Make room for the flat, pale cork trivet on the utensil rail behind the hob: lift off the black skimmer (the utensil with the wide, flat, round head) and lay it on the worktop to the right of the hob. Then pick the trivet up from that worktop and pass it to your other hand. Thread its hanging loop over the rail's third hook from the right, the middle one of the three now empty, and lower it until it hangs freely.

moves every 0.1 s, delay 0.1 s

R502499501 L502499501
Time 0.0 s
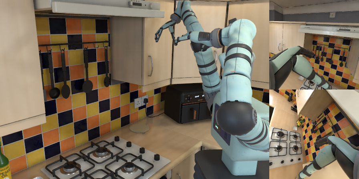C516 R547524582500600500400500493081t513490603i518589604m503590605e584525533 L558522471479548585595529506081t513510603i518411604m503411605e572560385

R499504504501500502500m500499500
R495512510503500504500
R489522516506499507500t500502501i500499501 L501498500
R483531522509498510500t500509503i500494502m500497501
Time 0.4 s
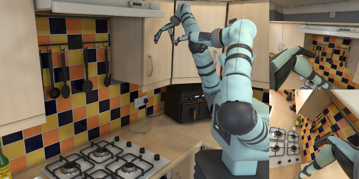C516 R544529586494600505400494492081t513490603i518589604m503589605e578528531 L558522471479548585595529506081t513510603i518411604m503411605e572560385

R485525518508498508500t500504501i500498501m500498500
R494510509504499503500t500499500m500499500e482512501
R500502503502500501500t500498500i500501500m500499500e485509504
R491510505506498503500m500499500e478517501
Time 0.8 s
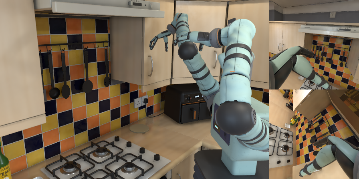C516 R539536591486598512401487490080t513493604i518585605m503587606e570533531 L557522471479549585595529506081t513510603i518411604m503411605e572560385

R478523509511495506500t500502500
R468525507514494507500t500503501
R465521504516494506500t500509502i500496501m500498500
R464518501516493504500t500501500i500498500m500497500
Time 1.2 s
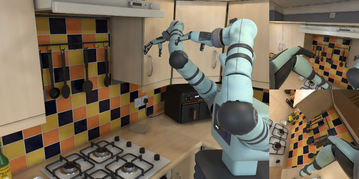C516 R528545594476593527404481480078t513495605i518585605m503586606e558544530 L558522471479548585595529507081t513510603i518411604m503411605e572560385

R465515498515492504500t500506501i500497501m500498500
R467513495515491504500t500496499i500501499
R468511494515491504500t500501500i500499500m500499500
R467509494515491504500t500511501i500492501m500495500
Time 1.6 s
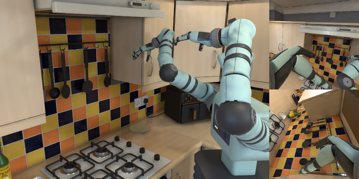C516 R509553592465581547409482462072t513498605i518581607m503584606e545563527 L558522471479548585595529506081t513510603i518411604m503411605e572560385

R465509495515492504500t500501499i500502499m500496500
R464509495515491505500t500499499i500504498
R464508495515491505500t500496499i500507498m500498500e491529501
R464507495515491505500t500499499i500505498e493527501
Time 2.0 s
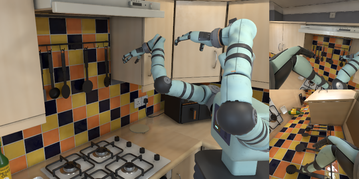C516 R492556590453566558416487447066t513500605i517578607m503580606e540578528 L558522471479548585595529506081t513510603i518411604m503411605e572560385

R465506495515491506500t500501500i500502498m500498500
R466506497515492507500i500501499m500499500
R466505499514492507500t500510501i500499500m500496500
R466505500514492508500t500502500i500502499m500498500
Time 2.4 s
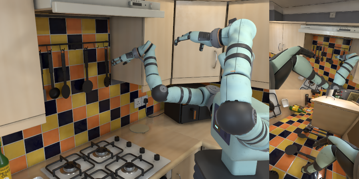C516 R476559588440548564425494434063t513503605i517579606m504577606e537588530 L558522471479548585595529506081t513510603i518411604m503411605e572560385

R466506502515493509500t500501500i500499499m500497500
R466507504515494510500t500498499i500500499
R467507507514495511500t500500499i500498499
R469507510514496512500i500496500m500499500
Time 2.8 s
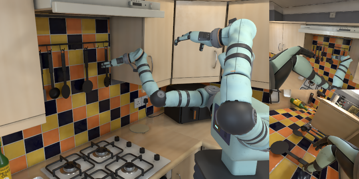C516 R461561589430527566431498427060t513504605i517579606m504575606e536594532 L558522471479548585595529506081t513510603i518411604m503411605e572560385

R470507512514497513500t500502500m500498500
R471507514513498513500t500502500i500499500m500499500
R473507515513498513500t500509500i500496500m500497499
R479506514510499512500t500501500i500499500m500499500e499507512
